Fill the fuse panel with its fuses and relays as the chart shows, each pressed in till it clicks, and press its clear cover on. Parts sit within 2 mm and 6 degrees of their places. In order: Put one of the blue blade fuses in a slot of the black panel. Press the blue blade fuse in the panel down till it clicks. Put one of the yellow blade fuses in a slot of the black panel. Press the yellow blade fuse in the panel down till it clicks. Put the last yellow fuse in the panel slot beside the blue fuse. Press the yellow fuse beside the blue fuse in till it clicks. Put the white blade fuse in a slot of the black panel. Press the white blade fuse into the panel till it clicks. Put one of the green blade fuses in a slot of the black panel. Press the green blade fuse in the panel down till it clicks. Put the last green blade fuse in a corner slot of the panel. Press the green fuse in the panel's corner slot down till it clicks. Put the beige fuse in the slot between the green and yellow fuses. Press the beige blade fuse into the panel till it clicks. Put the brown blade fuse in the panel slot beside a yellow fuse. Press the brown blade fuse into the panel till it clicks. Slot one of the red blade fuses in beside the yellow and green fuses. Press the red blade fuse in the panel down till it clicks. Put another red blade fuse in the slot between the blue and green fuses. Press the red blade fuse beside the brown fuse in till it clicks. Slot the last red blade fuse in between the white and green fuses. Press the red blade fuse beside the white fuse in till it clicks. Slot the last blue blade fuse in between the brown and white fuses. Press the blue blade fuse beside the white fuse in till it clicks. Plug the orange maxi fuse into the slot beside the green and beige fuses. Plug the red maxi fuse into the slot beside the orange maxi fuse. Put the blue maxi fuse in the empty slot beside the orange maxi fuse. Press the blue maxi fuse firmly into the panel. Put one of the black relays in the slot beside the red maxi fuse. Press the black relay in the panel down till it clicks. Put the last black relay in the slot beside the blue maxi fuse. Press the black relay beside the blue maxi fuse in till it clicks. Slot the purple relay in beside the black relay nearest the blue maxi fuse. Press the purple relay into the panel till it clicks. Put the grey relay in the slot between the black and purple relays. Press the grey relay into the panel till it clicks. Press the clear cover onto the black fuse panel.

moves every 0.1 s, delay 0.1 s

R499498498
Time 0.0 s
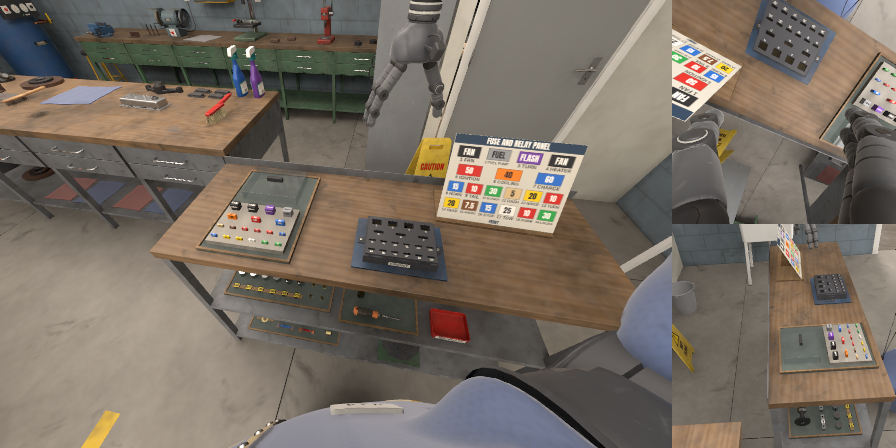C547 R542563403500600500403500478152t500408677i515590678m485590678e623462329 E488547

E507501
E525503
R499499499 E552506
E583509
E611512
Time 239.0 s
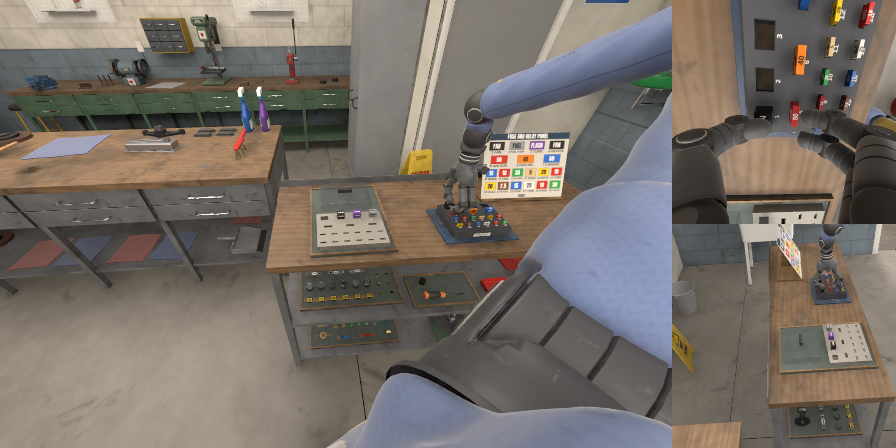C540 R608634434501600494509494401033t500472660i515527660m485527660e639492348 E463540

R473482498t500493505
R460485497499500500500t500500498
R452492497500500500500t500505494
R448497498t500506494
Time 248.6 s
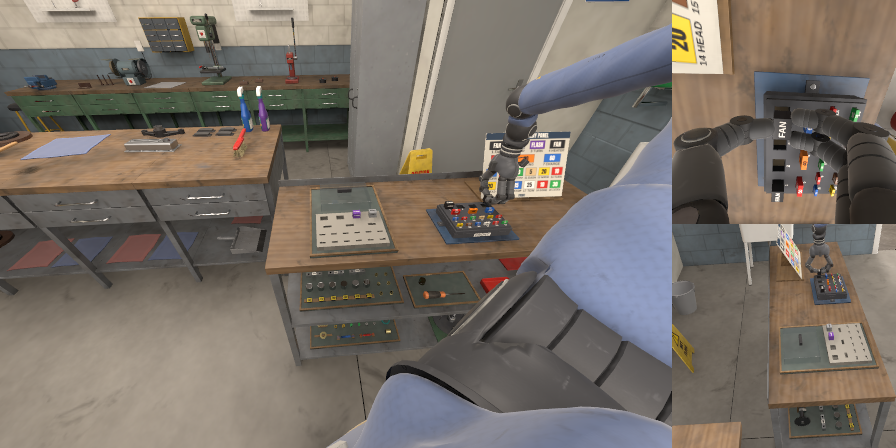C541 R644633443500600497509497400016t500478658i515517660m485517660e643495344 E463540

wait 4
R499498499
R499498499
hold
hold
R499500498500498501500
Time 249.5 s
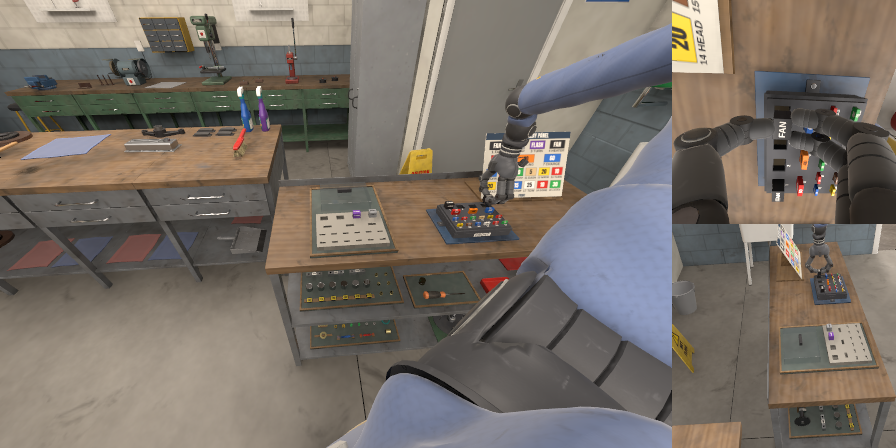C541 R644633443501600497509496400016t500478658i515517660m485517660e643495345 E463540

R499503498500497501500
R499504498
R500504498
R500503498
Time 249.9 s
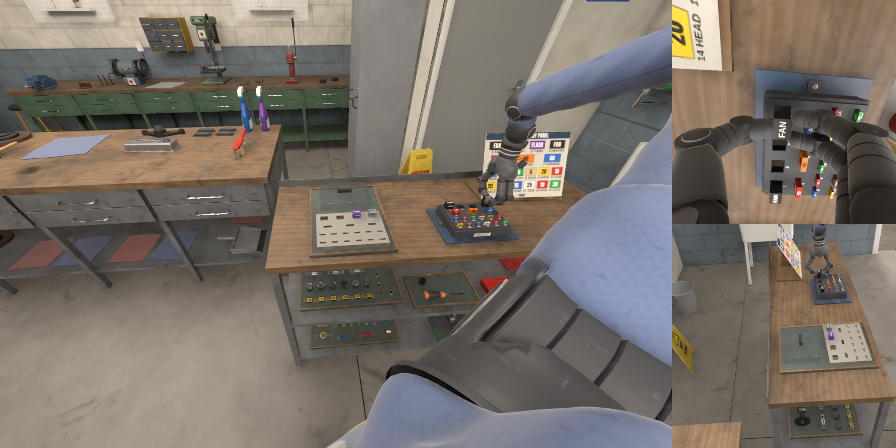C541 R644635443500600496512496401016t500478658i515517660m485517660e643496345 E463540

R500502498t500506498i500494497m500494497
Rt500502499i500498499m500498499
R499500498t500499500i500501500m500501500
Rt500498500i500502500m500502500
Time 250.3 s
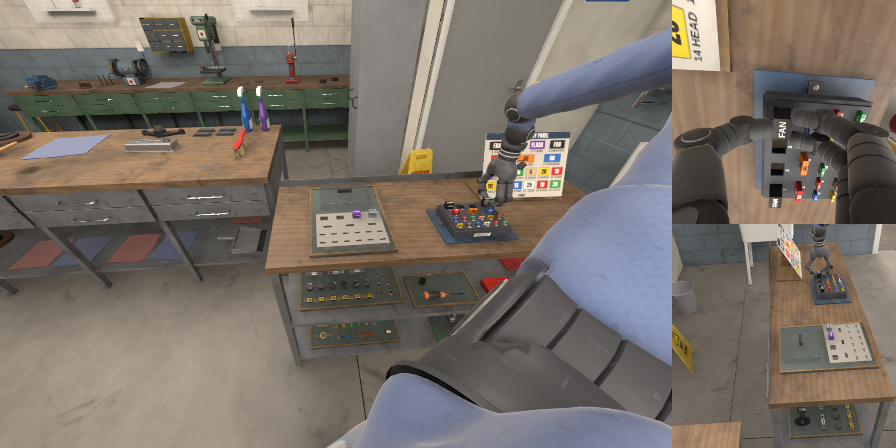C541 R644636443500600497512497401017t500477658i515517660m485517660e644497345 E463540

Rt500497500i500503500m500503500
Rt500496500i500504500m500504500
Rt500492500i500509500m500509500
Rt500496500i500507500
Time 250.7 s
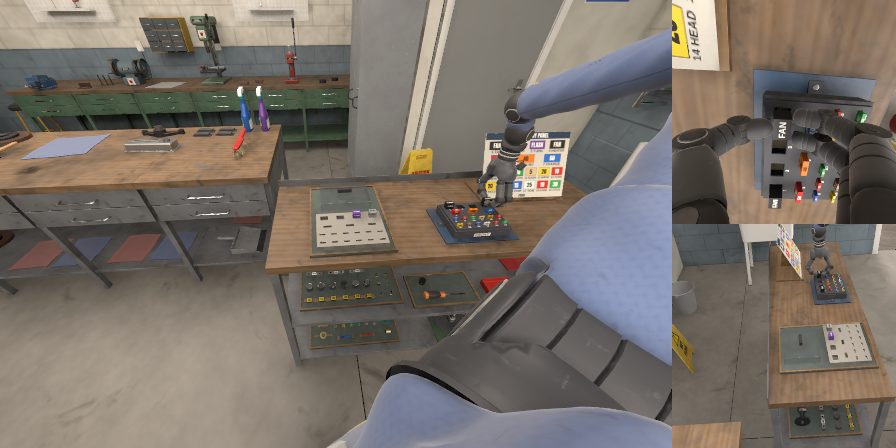C541 R644637443500600496512496401025t500474658i515521660m485521660e644497345 E463540

Rm500505500
hold
Rt500501501
hold
hold
